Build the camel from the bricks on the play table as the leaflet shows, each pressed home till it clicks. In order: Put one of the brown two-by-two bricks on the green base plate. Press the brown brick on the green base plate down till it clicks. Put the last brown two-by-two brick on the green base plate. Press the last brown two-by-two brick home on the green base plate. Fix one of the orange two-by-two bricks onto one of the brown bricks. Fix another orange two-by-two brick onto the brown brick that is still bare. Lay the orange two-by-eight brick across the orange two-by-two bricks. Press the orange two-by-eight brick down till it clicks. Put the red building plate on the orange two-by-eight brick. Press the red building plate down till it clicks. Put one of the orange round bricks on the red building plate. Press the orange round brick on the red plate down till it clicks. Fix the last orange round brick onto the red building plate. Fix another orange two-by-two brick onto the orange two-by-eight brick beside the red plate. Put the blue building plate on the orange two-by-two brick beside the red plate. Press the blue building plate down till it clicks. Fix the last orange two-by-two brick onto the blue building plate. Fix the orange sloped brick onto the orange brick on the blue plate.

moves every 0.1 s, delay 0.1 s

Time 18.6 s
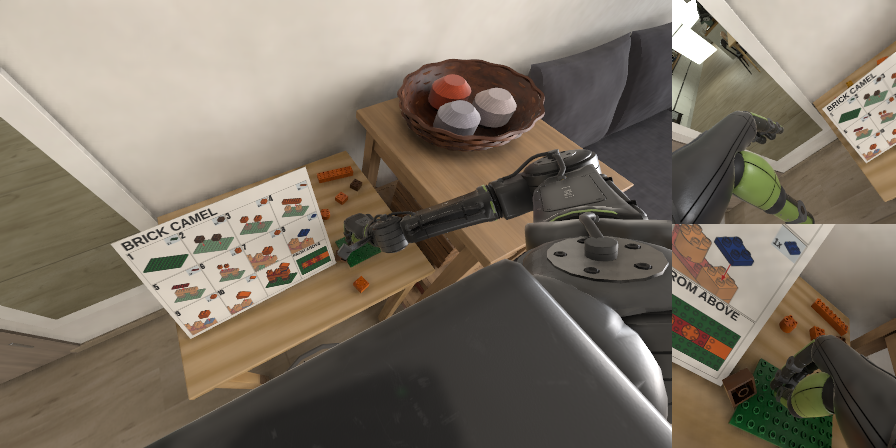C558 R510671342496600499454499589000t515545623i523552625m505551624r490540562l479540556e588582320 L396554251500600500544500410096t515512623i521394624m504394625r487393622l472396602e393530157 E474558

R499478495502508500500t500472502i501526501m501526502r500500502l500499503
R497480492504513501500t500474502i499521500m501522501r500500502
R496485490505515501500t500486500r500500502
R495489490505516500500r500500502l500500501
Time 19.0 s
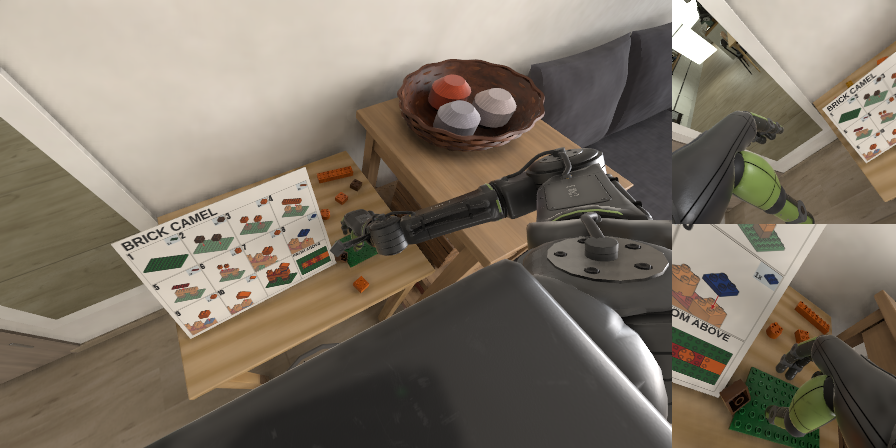C558 R509663339496600505471494595048t515516625i523579626m507579626r490540565l479539559e587583320 L396554251500600500544500410096t515512623i521394624m504394625r487393622l472396602e393530158 E474558

R494492489505516500500i500501499
R492496489505516500500e478519503
R490501489505516499500
R489508490505516499500
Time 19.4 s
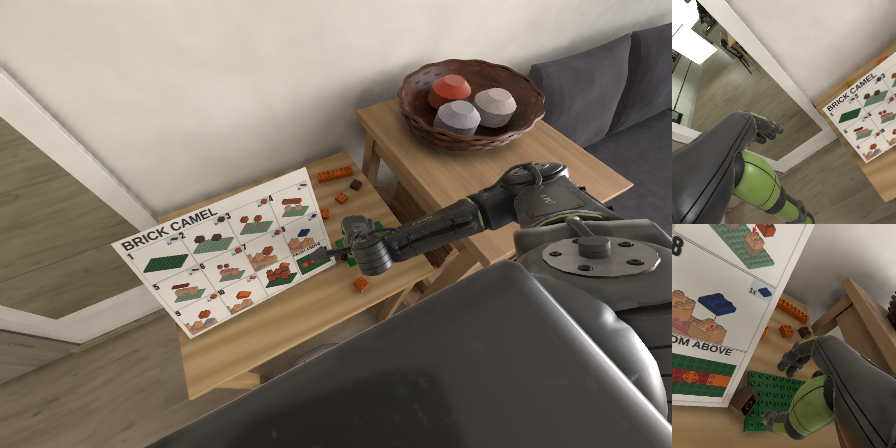C558 R506661335498599513495487599052t515513625i523580625m507580626r490540566l479539559e578592320 L396554250500600500544500410096t515512623i521394624m504394625r487393622l472396602e393530158 E474558

R489516489504516499500
R491516492503512499500
R496508496502506499500
hold
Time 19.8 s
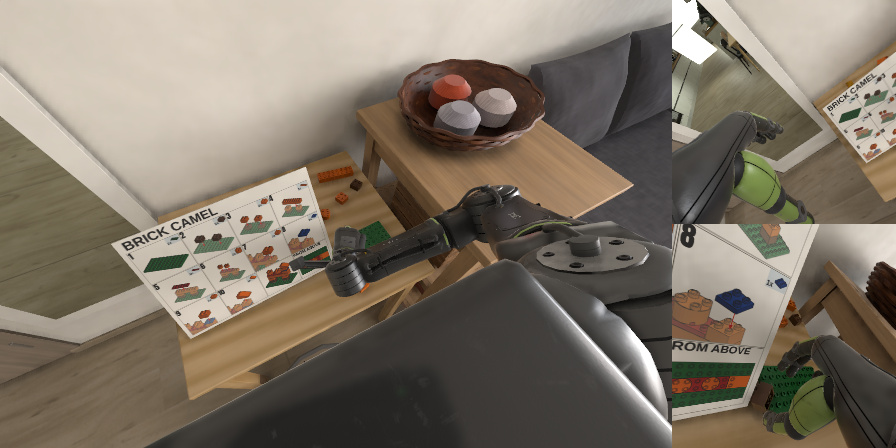C558 R502667332502598518512482598052t515513625i523580625m507580626r490540566l479539559e568602318 L396554251500600500544500410096t515512623i521394624m504394625r487393622l472396602e394530158 E474558

hold
R502510502500499500500t500506500i500495501m500495500
R502520503
R502521503500499501500i500495500m500495500e498504498
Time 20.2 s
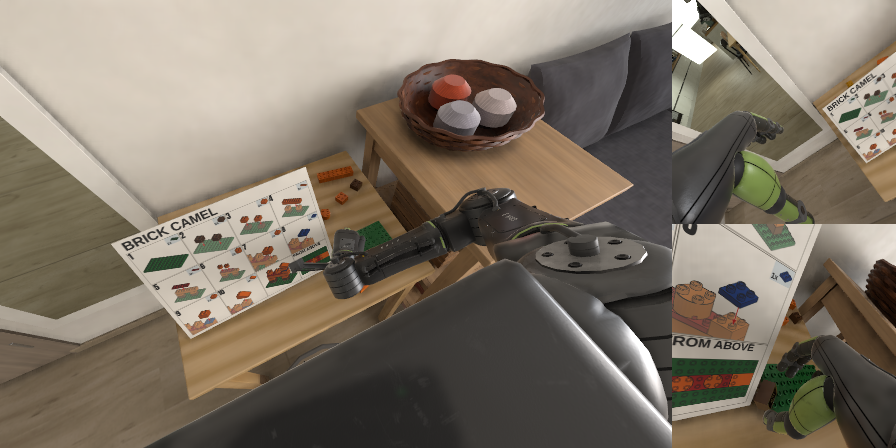C558 R503671332503598518511481598044t515517625i523576626m507576626r490540566l479539559e568603316 L396554251500600500544500410096t515512623i521394624m504394625r487393622l472396602e393530158 E474558

R501516502t500505500i500494500m500494500
R501508502t500504500i500493500m500495500
Rt500504500i500494500m500494500
Rt500505500i500493500m500494500
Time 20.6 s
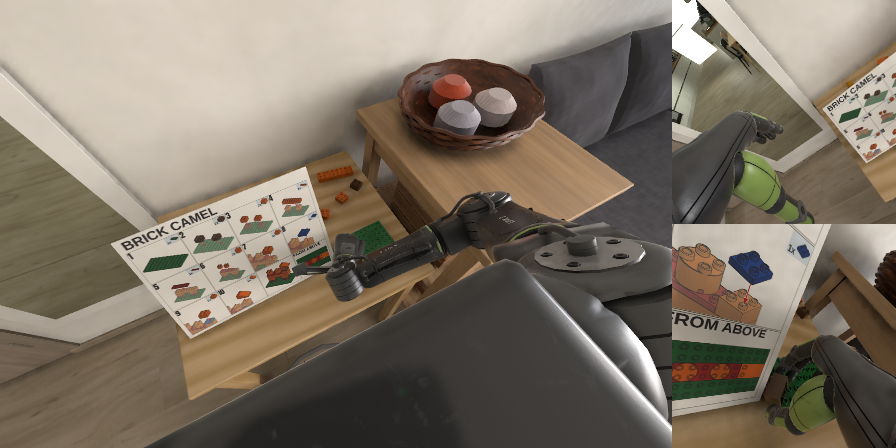C558 R503675333502598518511482598032t515522625i523569626m507570626r490540566l479539559e568604316 L396554251500600500544500410096t515512623i521394624m504394625r487393622l472396602e393530158 E474558

Rt500505500i500493500m500494500
Rt500500499i500498500m500497500
Rt500508498i500496498m500497498r500500499
Rt501516496i499493497m499494497r500500497l501501498
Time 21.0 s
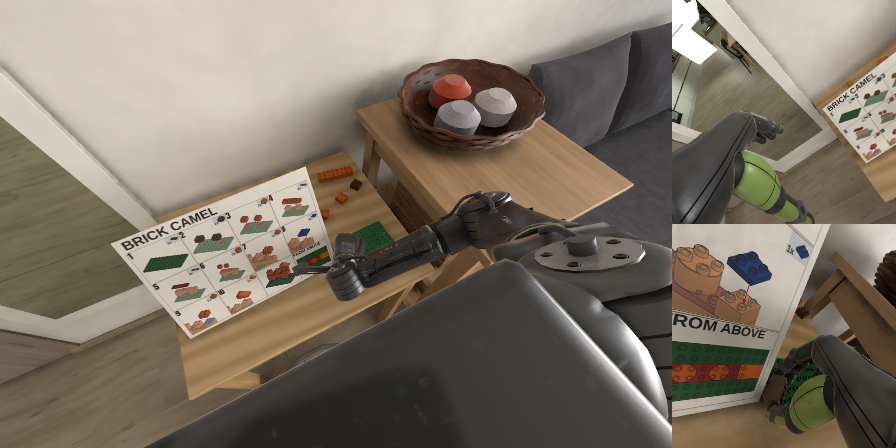C558 R503675333502598518511482598029t515522625i524566626m507566626r490540566l479539559e568604316 L396554251500600500544500410096t515512623i521394624m504394625r487393622l472396602e393530158 E474558

Rt502522494i499491497m499492496
R501495499t502520495r500500497l501500497
R501490497r500500497l500500497
R502484496r500500497
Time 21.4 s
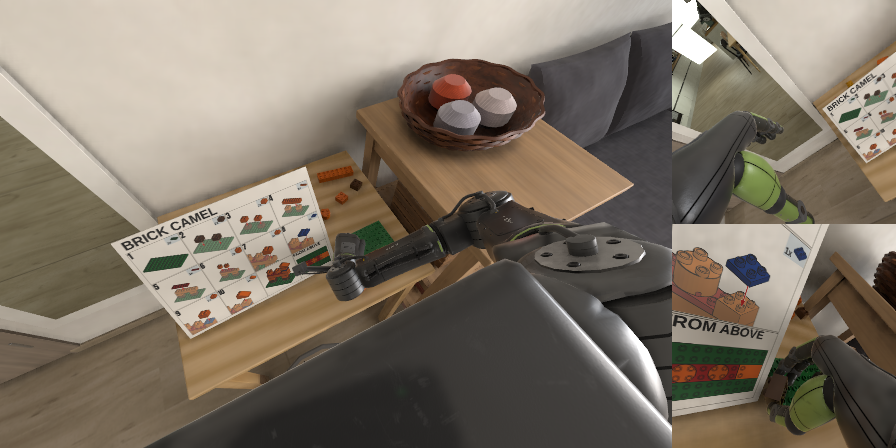C558 R503673332502598518511482598027t515524624i524566625m506566625r490540562l479539556e568603316 L396554251500600500544500410096t515512623i521394624m504394625r487393622l472396602e393530158 E474558

R503481496r500500497l500500498
R503487498r500501497l500501498
hold
Rr500501498l500501498
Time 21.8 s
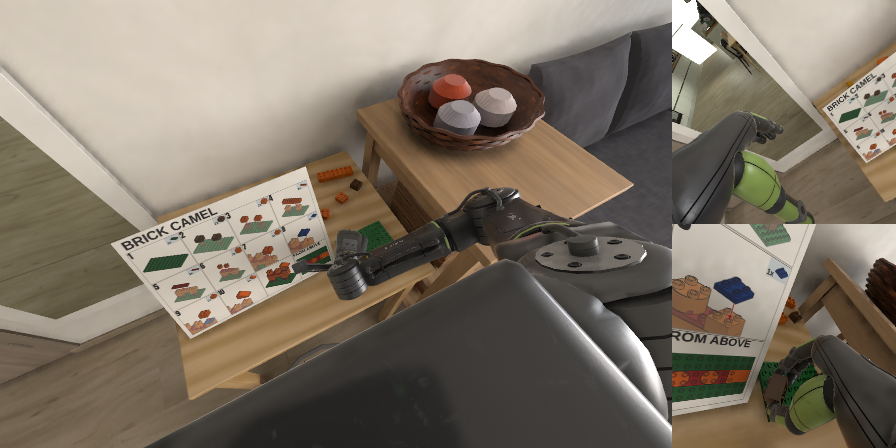C558 R504668331502598518511481598027t515524624i524566625m506566625r490541558l479540553e570602317 L396554251500600500544500410096t515512623i521394624m504394625r487393622l472396602e393530158 E474558

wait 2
Rr499501499l500501499
R500499495499497503500
R499497487498492508500
R499496483497488511500i498490497r500502499e521488499
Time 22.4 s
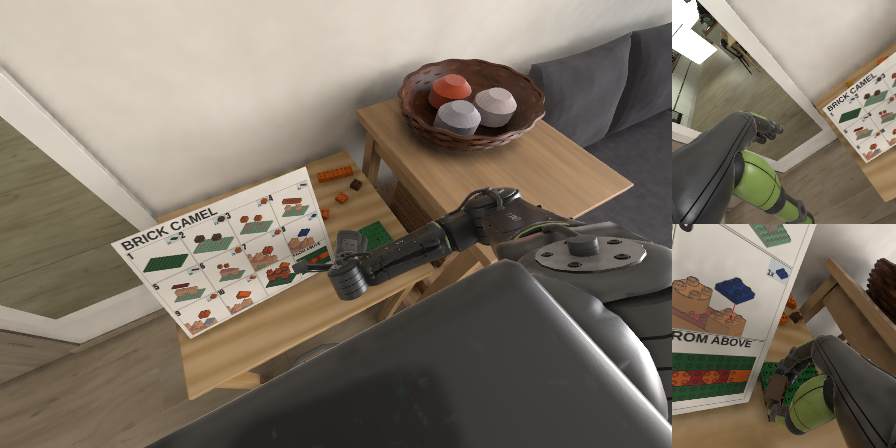C558 R503668330498598517508483598027t515524624i524566625m506566625r490542557l478542551e573601316 L396554251500600500544500410096t515512623i521394624m504394625r487393622l472396602e394530158 E474558

R498496482496487512500
R496496483495487512500
R494498483494487512500
R493499485494487512500
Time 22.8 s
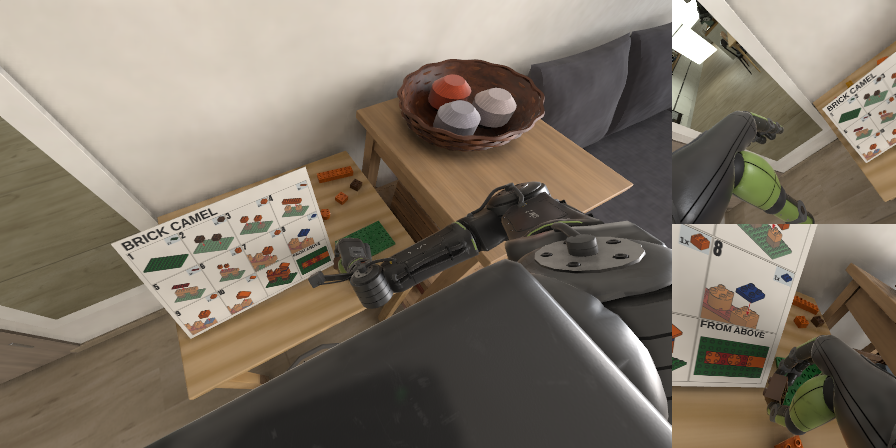C558 R500667322478597508491489599026t515524624i523566625m506566625r490543556l478542551e582596316 L396554251500600500544500410096t515512623i521394624m504394625r487393622l472396602e393530158 E474558

R492500487494487511500
R491501487494487511500
R490502487493486511500
R490503487492486510500e506491502
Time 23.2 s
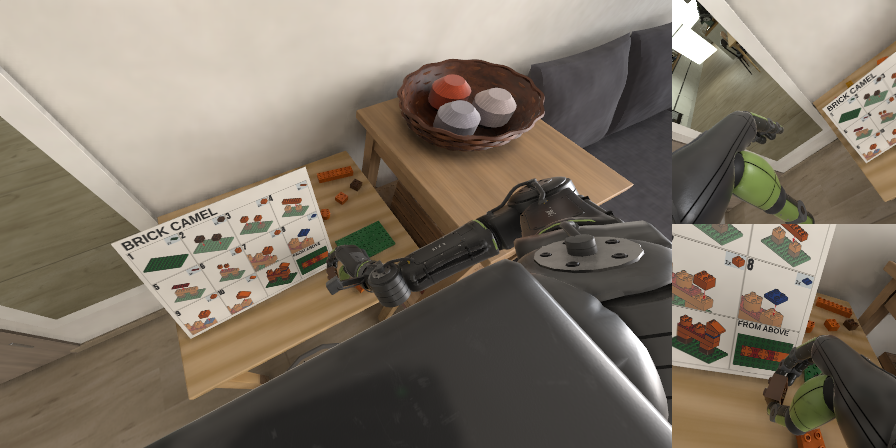C558 R496667315462592493473495596026t515524624i523566625m506566625r490543556l478542551e587592315 L396554251500600500544500410096t515512623i521394624m504394625r487393622l472396602e393530158 E474558

R490503488493487509500
R491505488493487509500
R491509487492486509500
R492513490493488507500
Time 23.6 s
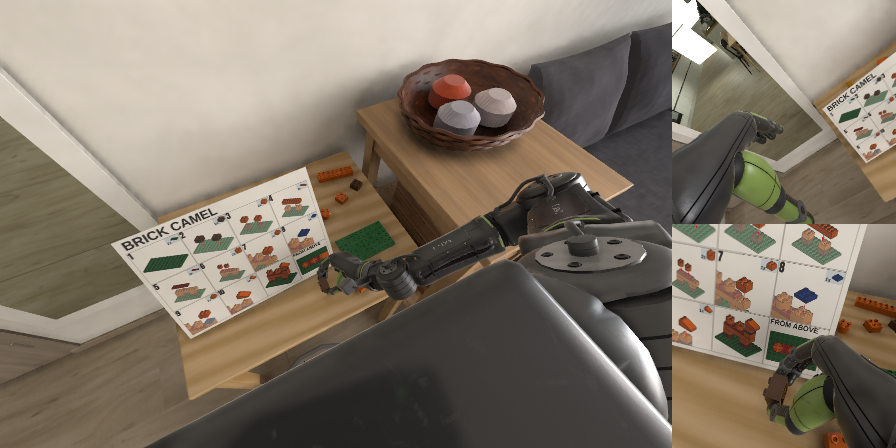C558 R491669308453584474453501588026t515524624i523566625m506566625r490543556l478542551e588591315 L396554251500600500544500410096t515512623i521394624m504394625r487393622l472396602e393530158 E474558

R494518494495493505500
R498518497497497502500
R500512498
R500506500
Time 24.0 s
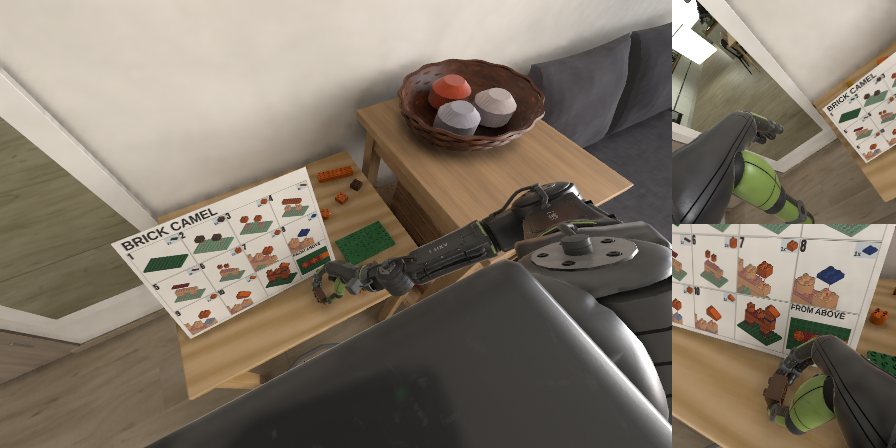C558 R489676305451579464445504583026t515524624i523566625m506566625r490543556l478542551e587595313 L396554251500600500544500410096t515512623i521394624m504394625r487393622l472396602e393530158 E474558

R500504501
R500502500
hold
R501500500
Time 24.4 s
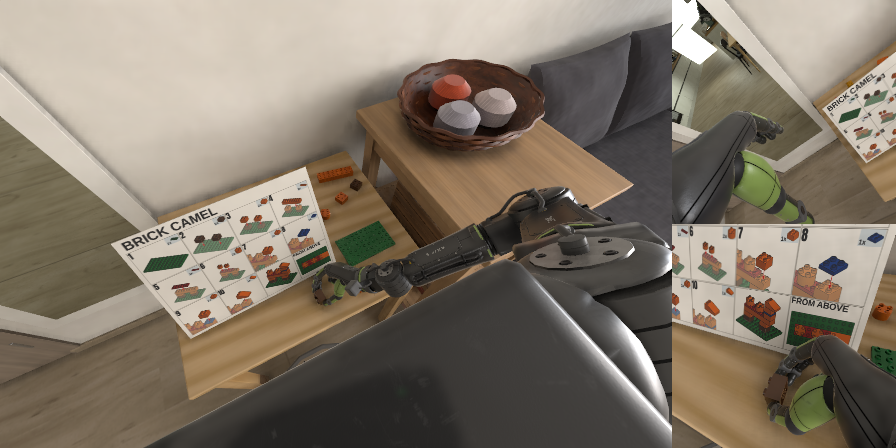C558 R489678305451579464445504583026t515524624i523566625m506566625r490543556l478542551e586596312 L396554251500600500544500410096t515512623i521394624m504394625r487393622l472396602e393530158 E474558

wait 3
Rt501515496i499493498m500494498
R500500500t500505499i500498499m500498499
Rt500499500i500501500m500501500
Rt500497500i500503500m500503500
Rt500495500i500505500m500505500
Rt500489500i500513500m500513500r500498503l500499501
Rt500492500i500510500m500510500r500499503l501498505
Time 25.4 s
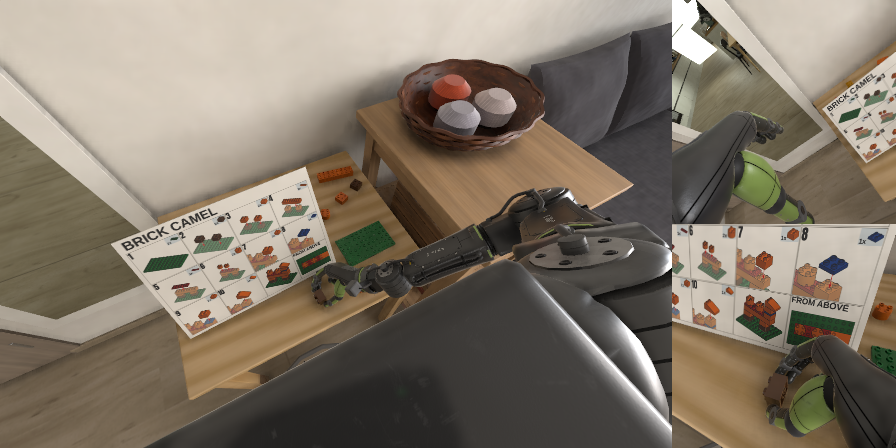C558 R489678305451580464445504583040t515518624i523573625m506573625r490543556l478541551e586596312 L396554251500600500544500410096t515512623i521394624m504394625r487393622l472396602e393530158 E474558

Rt500496500r500498506l500499504
Rr500499504
Rl500500502
Rr500500502
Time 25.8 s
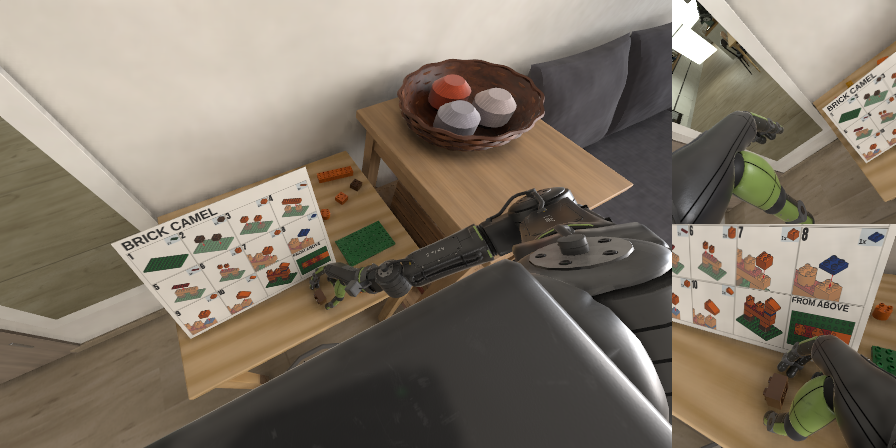C558 R489678305451580464445504583050t515514624i523579625m506579625r490541562l478540557e586596312 L396554251500600500544500410096t515512623i521394624m504394625r487393622l472396602e393530158 E474558

Rr500500502
R500499500501500500500r500500502l500500502
R499497499505500494500r500500502e491494512
R499494498508500488500r500500502
R499494498510500484500l501500501
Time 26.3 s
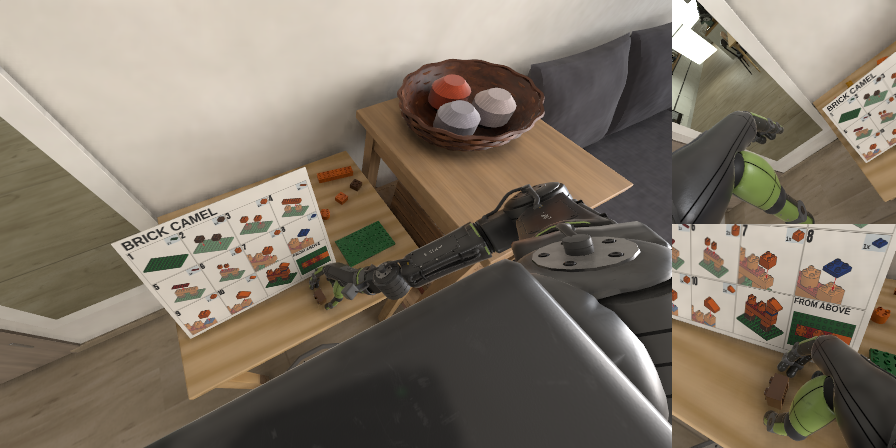C558 R488677305456584468445503584050t515514624i523579625m506579625r490541565l478540558e585595314 L396554251500600500544500410096t515512623i521394624m504394625r487393622l472396602e393530158 E474558

R499497497511500483500
R498497498511500484500e474503513
R498497498510499484500l500499501
R498498498510499484500r500499500
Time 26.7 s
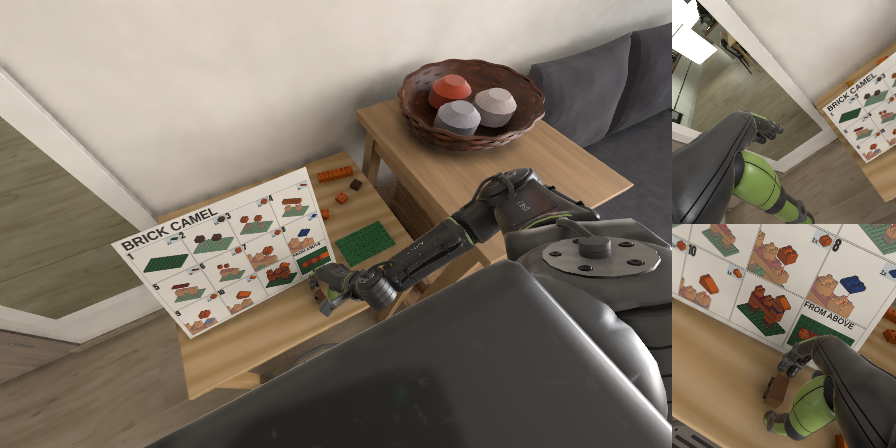C558 R489676305481597485446503584050t515514624i523579625m506579625r490541566l479539559e572595322 L396554251500600500544500410096t515512623i521394624m504394625r487393622l472396602e393530158 E474558

R497499498511500484500
R497499498511500484500
R497499498511500485500e466510501
R497499498511500485500
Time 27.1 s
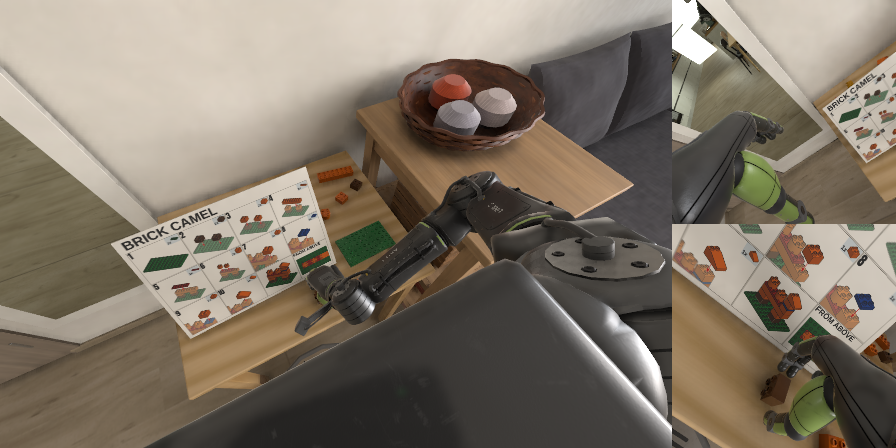C558 R488676304505600501446502584050t515514624i523579625m506579625r490540566l478539560e559599323 L396554251500600500544500410096t515512623i521394624m504394625r487393622l472396602e393530158 E474558

R497500498511500484500
R498501498510500484500
R498500498511499485500
R498500498511499485500e466509491
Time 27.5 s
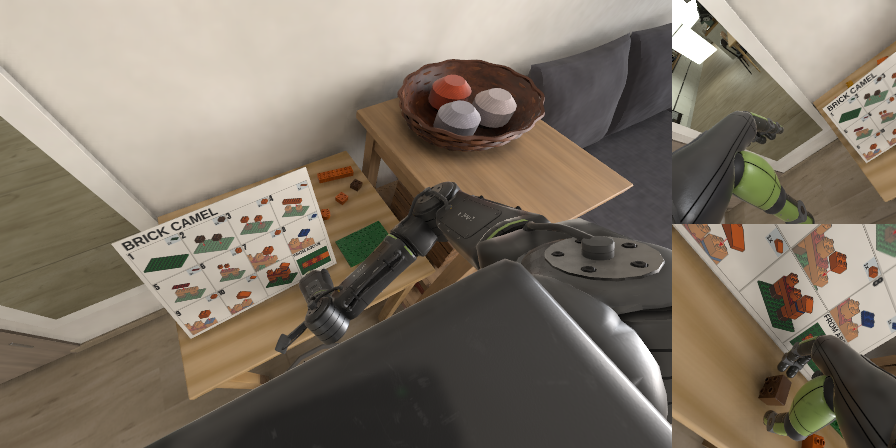C558 R488676304528594517446501584050t515514624i523579625m506579625r490540566l478539560e545605320 L396554251500600500544500410096t515512623i521394624m504394625r487393622l472396602e394530158 E474558

R498501498510500485500
R499500499506500491500
hold
hold
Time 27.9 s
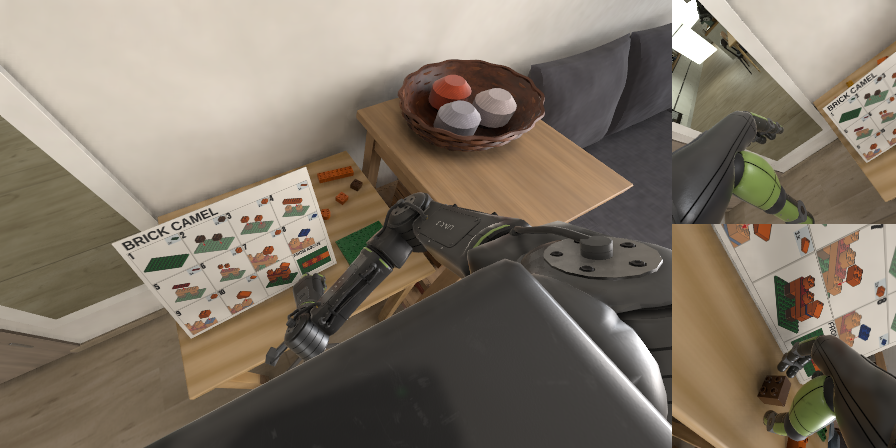C558 R488676304541587526446500584050t515514624i523579625m506579625r490540566l478539560e536607317 L397554251500600500544500410096t515512623i521394624m504394625r487393622l472396602e394530158 E474558

hold
hold
R500499500
R500500500t500505500i500495500m500496500
R500502501501501500500
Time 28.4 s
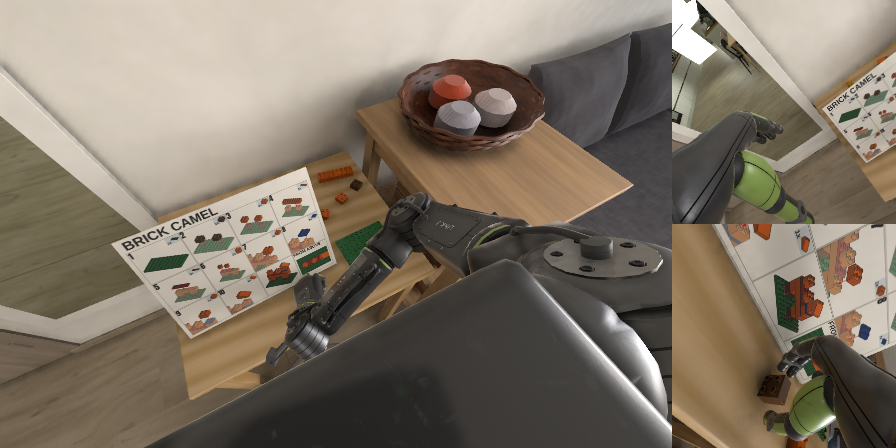C558 R488676304541588526446501584050t515514624i523579625m506579625r490540566l478539560e536607317 L397554251500600500544500410096t515512623i521394624m504394625r487393622l472396602e394530158 E474558

Rt500505500i501495500m500496500
R501501501t500504500i500496500m500496500
Rt500504500i500495500m500496500
Rt500504500i500495500m500496500
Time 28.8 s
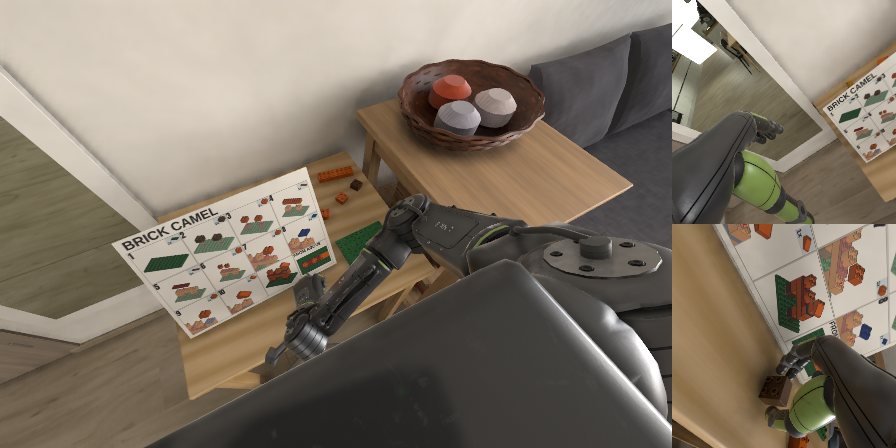C558 R488677304541587526447500585038t515520624i524572625m506573625r490540566l478539560e536607316 L397554251500600500544500410096t515512623i521394624m504394625r487393622l472396602e394530158 E474558

Rt500504500i500495500m500496500
Rt500504500i500495500m500496500
Rt500504500i500495500m500496500
Rt500499500i500501500m500496501
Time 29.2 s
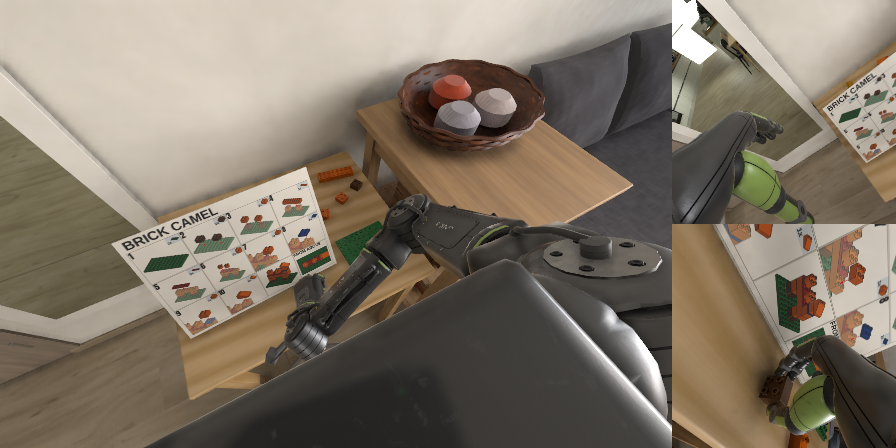C558 R488677304541587526447500585030t515523624i524568625m506569625r490540566l478539560e536607316 L397554251500600500544500410096t515512623i521394624m504394625r487393622l472396602e394530158 E474558

R501498500498500504500t500501500i500499500m500501501
R503495501493500511500t501509498i499495499m500498499l501500499
R504494502490500515500t501517496i499491498m500495497r500500497l501500497
R504494502490500517500t502520494i499490497m500492496e531487512
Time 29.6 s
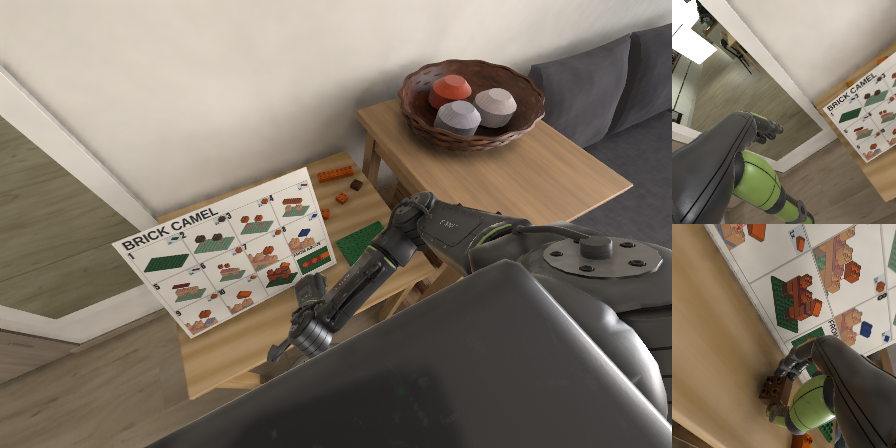C558 R488676305532593520447500585028t515524624i524567626m506568625r490540566l479539559e544605320 L397554251500600500544500410096t515512623i521394624m504394625r487393622l472396602e394530158 E474558

R504495502490500517500t502519495i499490497m500492497r500500497l501500497
R503497502490500516500i499489497r500500497l501501497
R503499502489500517500
R504500502489500517500r500500497l500500498
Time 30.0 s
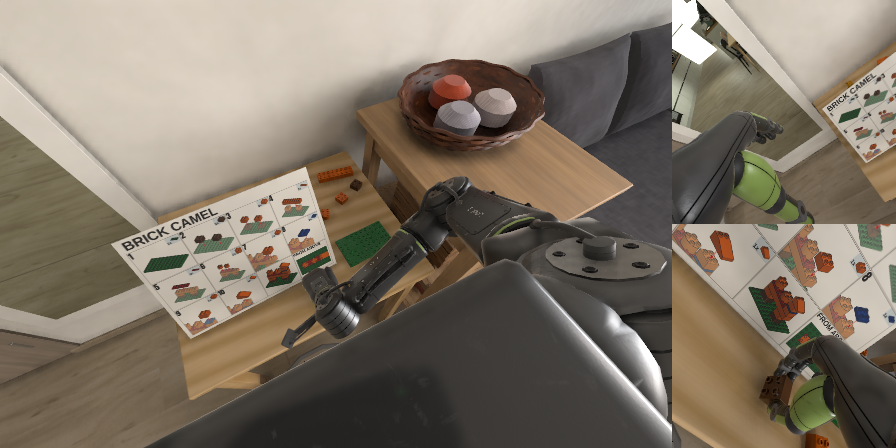C558 R488675305511599507447499585026t515525624i524566625m507567625r490540562l479539556e554601322 L397554251500600500544500410096t515512623i521394624m504394625r487393622l472396602e393530158 E474558

R505500502490500516500r500500497l500500498e532488500
R505501502490500517500e530488499
R504502502490500517500
R504503502490500517500r500501498l500501498
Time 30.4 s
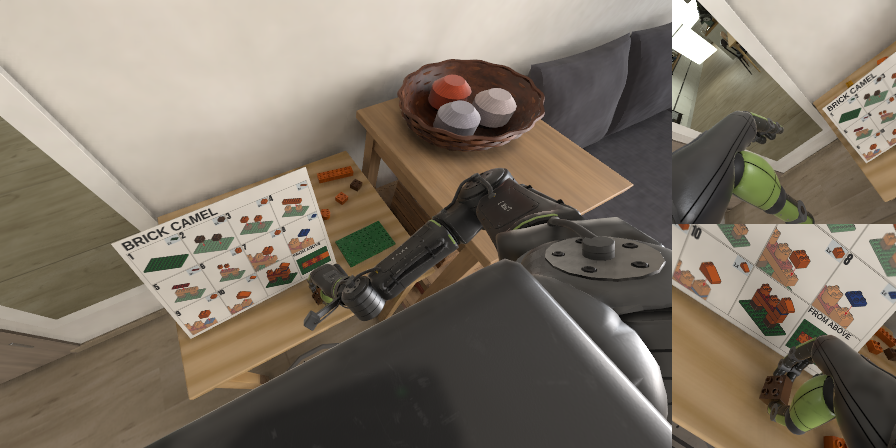C558 R488676305482598490447499585026t515525624i525566625m507567625r490540558l479540553e572595322 L396554251500600500544500410096t515512623i521394624m504394625r487393622l472396602e393530158 E474558

R503503502490500517500
R503504502489500517500
R503504502489500517500r499502499l500501499
R503504502490500517500
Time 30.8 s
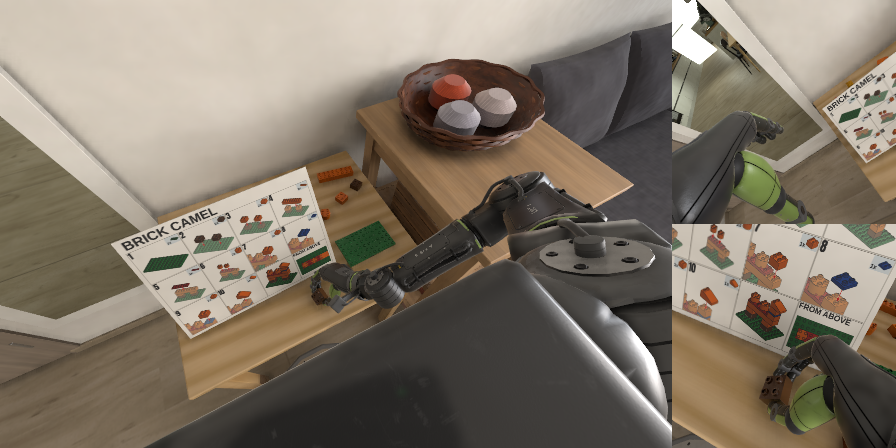C558 R488677305458587475447499585026t515525624i525566625m507567625r491541557l479541551e583594316 L396554251500600500544500410096t515512623i521394624m504394625r487393622l472396602e393530158 E474558

R504504501492500513500
Re506503492
hold
R499500501
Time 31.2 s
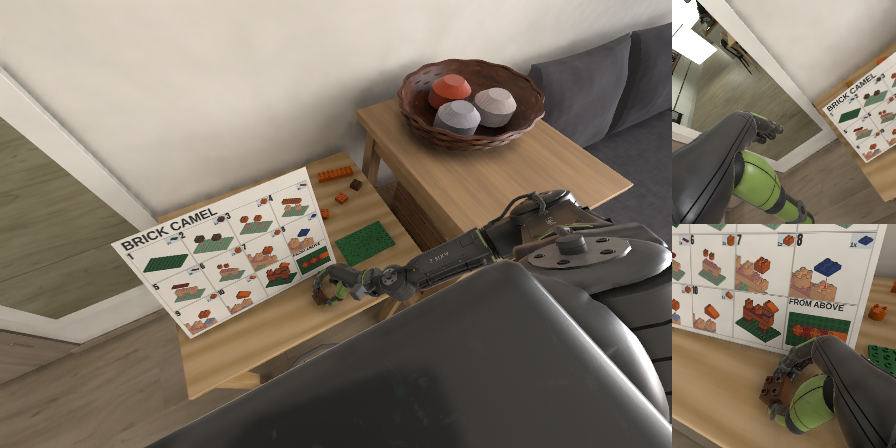C558 R489678305446578467447499585026t515525624i525566625m507567625r490542556l478541551e587596311 L396554251500600500544500410096t515512623i521394624m504394625r487393622l472396602e393530158 E474558

hold
R500500500t502510498i499495499m500496499
R500501500t500499500i500499500m500499500
Rt500498500i500502500m500502500
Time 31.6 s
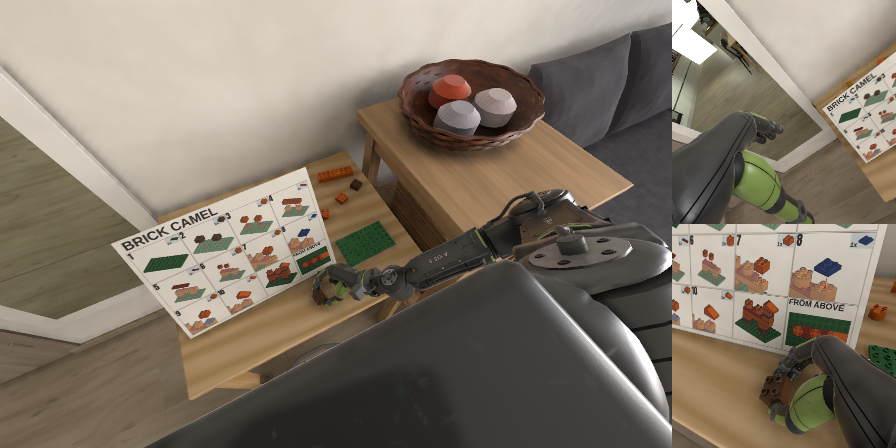C558 R489678305446578467447499585027t515525624i525566626m507567625r490542556l478541551e587597311 L396554251500600500544500410096t515512623i521394624m504394625r487393622l472396602e393530158 E474558

Rt500496500i500504500m500504500
R500499500502500497500t500491500i500513500m500511500r500499502l500499501
R499497500506499491500t500489500i499513500m500511500r500497503l500498505
R498495500509499487500t500493500i499509499r500499506l500499504
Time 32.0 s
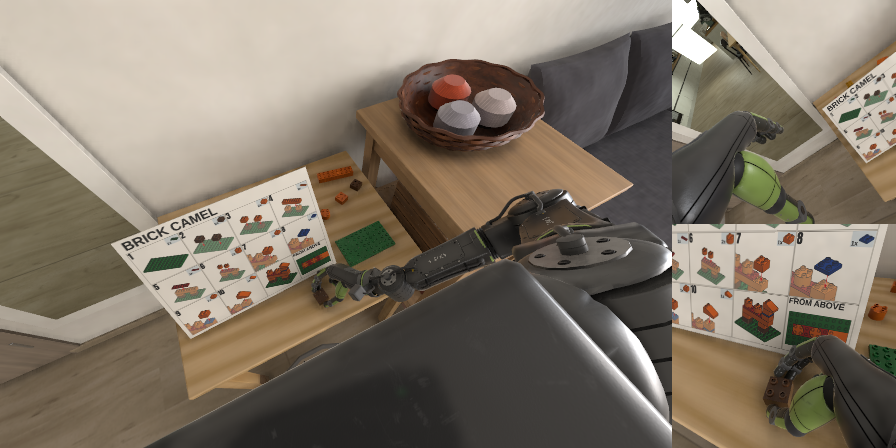C558 R489678305449580469447499585043t515518624i525575626m507575625r490541557l478541551e584595314 L396554251500600500544500410096t515512623i521394624m504394625r487393622l472396602e393530158 E474558

R498496499510499485500r500500504
R498496498510498484500r500500503l501499504e477496518
R499496499509498484500i500499500r500500502l501499504e476497516
R499496499509499485500r500500502e476501512
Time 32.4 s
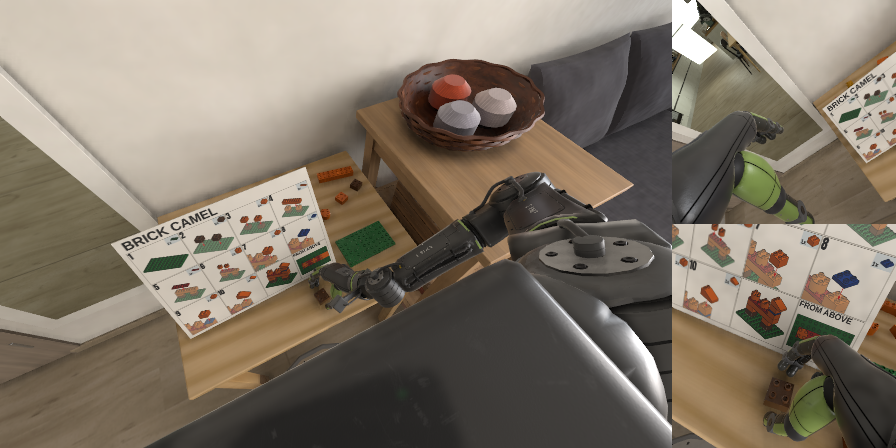C558 R489677305470593481445499583053t515513624i524581625m507580625r490540562l478539557e575594321 L396554250500600500544500410096t515512623i521394624m504394625r487393622l472396602e393530158 E474558

R498496499510499485500r500500502e475504509
R498497499510498485500r500500502l500500501e473505507
R498497499510498485500r500500502
R498497499508499488500
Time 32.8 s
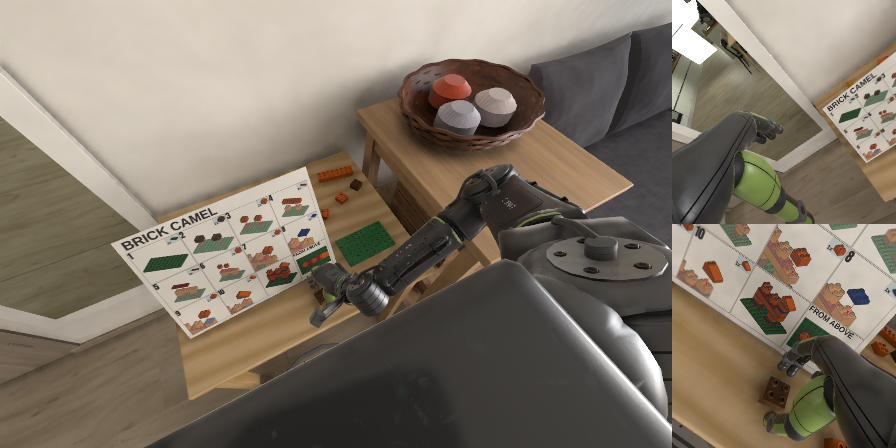C558 R489676306492600495443500582052t515513624i524580625m507580625r490540565l478539559e564596324 L396554251500600500544500410096t515512623i521394624m504394625r487393622l472396602e393530158 E474558

hold
hold
hold
R502503500t500505500i500495500m500495500
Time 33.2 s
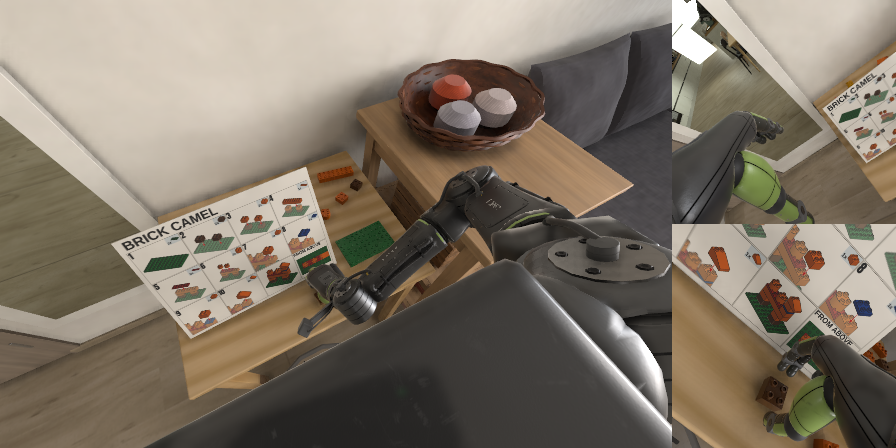C558 R489676305500600500442500582052t515513624i524580625m507580625r490540566l478539559e562597324 L396554251500600500544500410096t515512623i521394624m504394625r487393622l472396602e394530158 E474558

R503506500500499500500
R502506500t500505500i500495500
R501504500t500504500i500496500m500496500
R500502500t500504500i500496500m500496500
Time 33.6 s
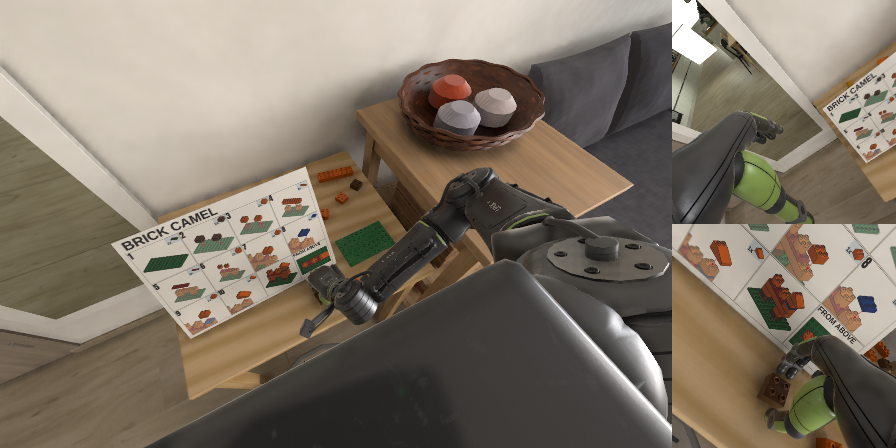C558 R489678305500600500442500581042t515518624i524574625m507575625r490540566l478539559e562598323 L396554251500600500544500410096t515512623i521394624m504394625r487393622l472396602e393530158 E474558

Rt500504500i500496500m500496500
Rt500504500i500496500m500496500
Rt500504500i500496500m500496500
Rt500504500i500496500m500496500
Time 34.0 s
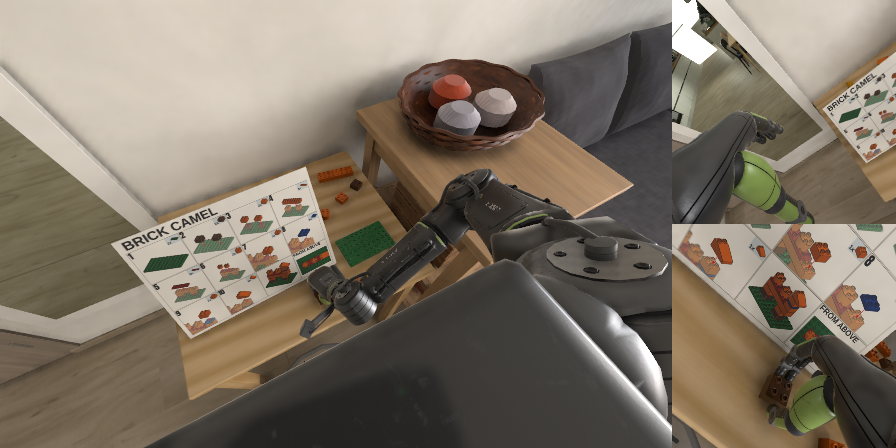C558 R489678305500600500442500581033t515522624i524570625m507571625r490540566l478539559e562598323 L396554251500600500544500410096t515512623i521394624m504394625r487393622l472396602e393530158 E474558

Rt500504500i500496500m500496500
Rt500499500i500501500m500498500
R501499500t501509498i499497499m499497499r500500499l501500499
R501495500t502519495i499493498m499493497r500500497l501500497
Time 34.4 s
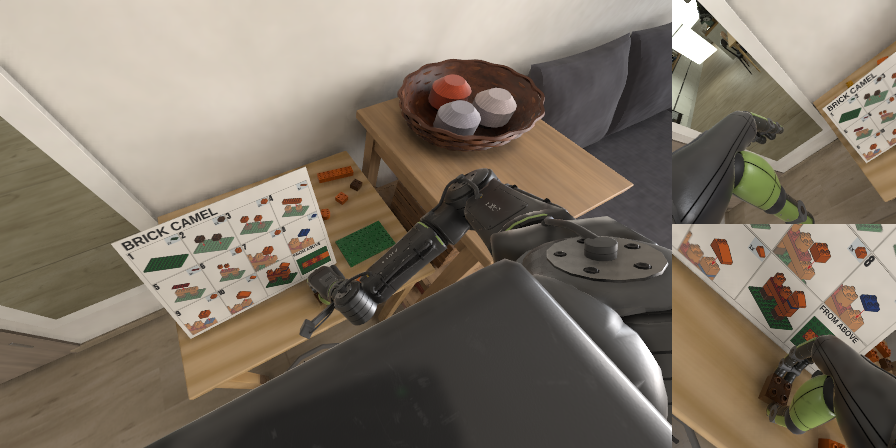C558 R489678305500600500442500581029t515523624i524568625m506567625r490540566l479539559e562598323 L396554251500600500544500410096t515512623i521394624m504394625r487393622l472396602e393530158 E474558

R501490500t502526492i499489497m499490496
R501483500t502523493i499488497r500500497l501500497e502492505
R501480500t501523493i499487497m500489496r500500497l501501497e502491506
R501487500e501494504
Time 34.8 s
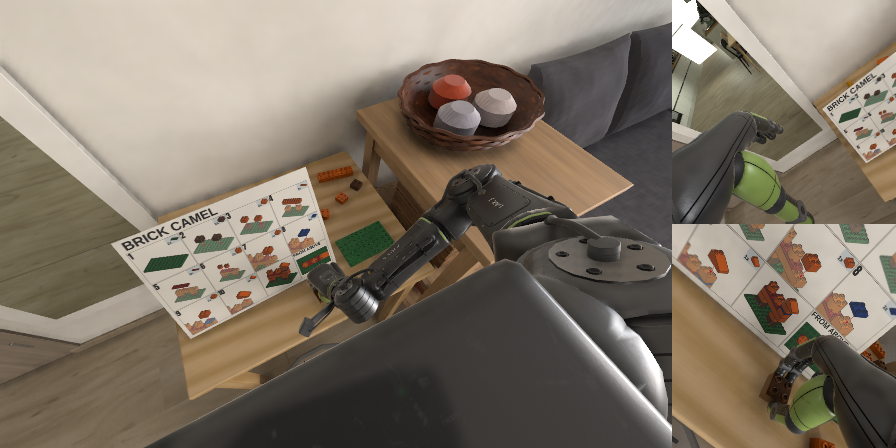C558 R489672305500600500442500581026t515526624i524567625m506567625r490540562l479539555e563595325 L396554251500600500544500410096t515512623i521394624m504394625r487393622l472396602e393530158 E474558

Rt502523493r500500497l500500498
Rl500500498
Rr500501497l500500498
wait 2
R512494512500502501500r500501499l500501499
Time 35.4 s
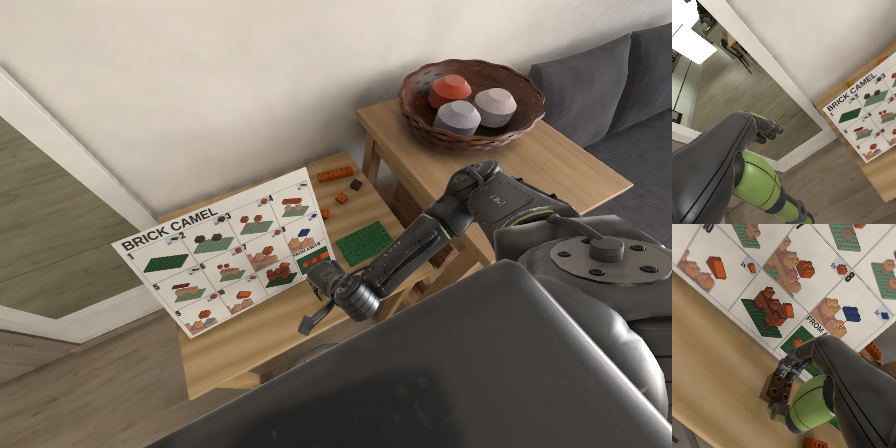C558 R489671305500600500442500581026t515526624i524567625m507567625r490541557l479540552e563594325 L396554251500600500544500410096t515512623i521394624m504394625r487393622l472396602e393530158 E474558

R523489525500503501500
R531486534500504501500e537471503
R535487538500505502500r499501499l500501499e539468500
R534490541501505502500e537470496
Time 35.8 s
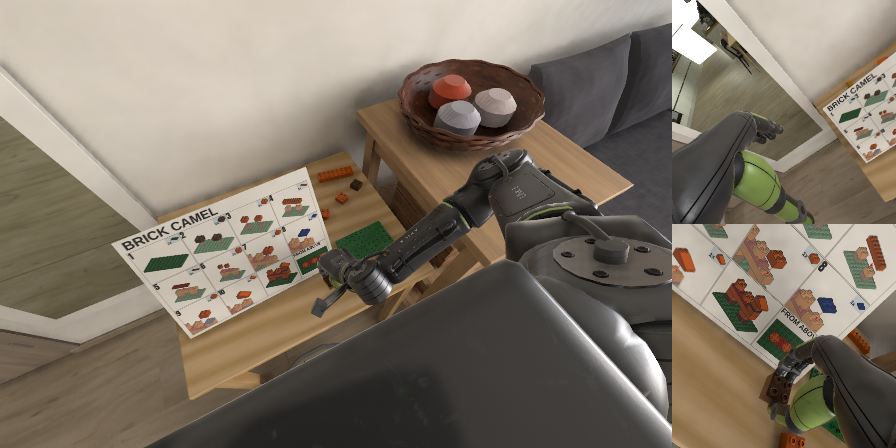C558 R499666317499600500446499584026t515526624i524567625m507567625r490542557l479541551e578583326 L396554251500600500544500410096t515512623i521394624m504394625r487393622l472396602e393530158 E474558

R530495542500505501500
R520503544500505500500
R509512541500504500500
R503519528
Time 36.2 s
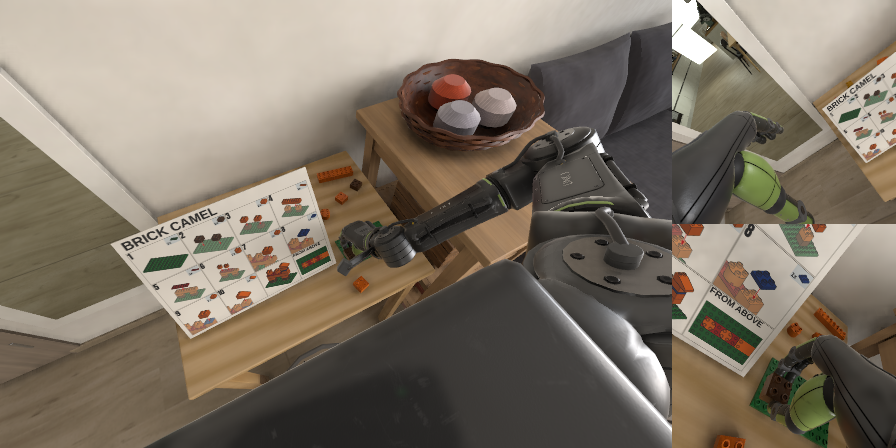C558 R510666336497600501452498588026t515526624i524567625m507567625r490542556l478542551e585576325 L396554251500600500544500410096t515512623i521394624m504394625r487393622l472396602e393530158 E474558

R501520513
R501512504
hold
R501500499
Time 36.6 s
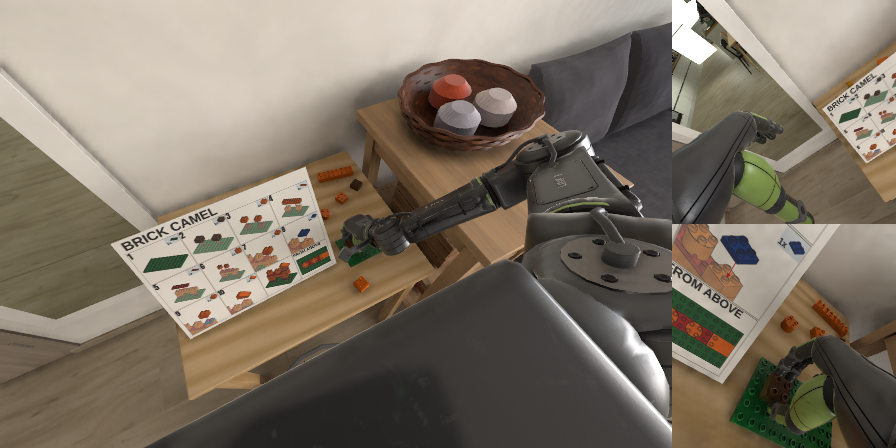C558 R510673341497600500453498588026t515526624i524567625m507567625r490542556l478542551e584579324 L396554250500600500544500410096t515512623i521394624m504394625r487393622l472396602e393530157 E474558

hold
Rt504523493i498488496r500501500
R500502500500501500500e495500503
R500506499500501499500
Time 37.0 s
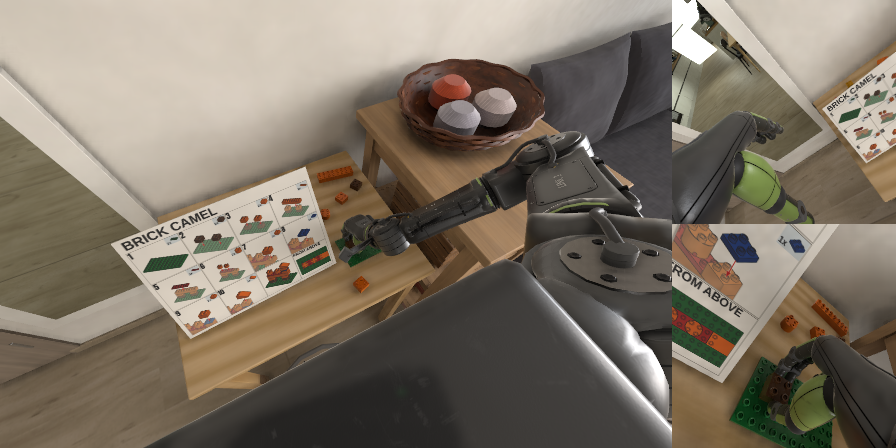C558 R511673341497600500453498588026t515526624i524567625m507567625r490543556l478542551e583579325 L396554251500600500544500410096t515512623i521394624m504394625r487393622l472396602e393530158 E474558

R500505500
R500504500
R500503499
R501503499
